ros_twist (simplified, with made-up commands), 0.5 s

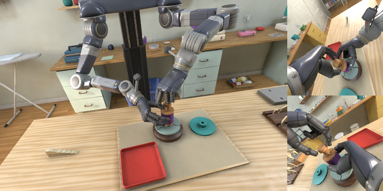R 529 27 104, 37 86 -34, 92 -40 0, 46, tips 17 17 124, 25 77 126, 6 78 126, -10 43 56, -22 41 51. L 531 31 175, 0 0 -100, -40 91 0, 38, tips 15 -20 125, 24 -73 126, 7 -73 125, -10 -40 66, -21 -39 60. Base. Camera 979 -119 542, -82 11 -57, 20 97 -11

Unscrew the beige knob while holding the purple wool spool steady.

right_twist: {linear: {x: 0.000, y: 0.000, z: 0.000}, angular: {x: 0.00, y: 0.00, z: 0.00}}
right_gripper: {position: 0.031}
right_thumb: {thumb_x: 0.000, thumb_y: 0.000, thumb_z: 0.000}
right_index: {index_x: 0.000, index_y: 0.000, index_z: 0.000}
right_middle: {middle_x: 0.000, middle_y: 0.000, middle_z: 0.000}
right_ring: {ring_x: 0.000, ring_y: 0.000, ring_z: 0.000}
right_little: {little_x: 0.000, little_y: 0.000, little_z: 0.000}
left_twist: {linear: {x: 0.001, y: 0.001, z: 0.001}, angular: {x: 0.01, y: 0.00, z: -1.79}}
left_gripper: {position: 0.038}
left_thumb: {thumb_x: 0.000, thumb_y: 0.000, thumb_z: 0.000}
left_index: {index_x: 0.000, index_y: 0.000, index_z: 0.000}
left_middle: {middle_x: 0.000, middle_y: 0.000, middle_z: 0.000}
left_ring: {ring_x: 0.000, ring_y: 0.000, ring_z: 0.000}
left_little: {little_x: 0.000, little_y: 0.000, little_z: 0.000}
cmd_vel: {linear: {x: 0.000, y: 0.000}, angular: {z: 0.000}}
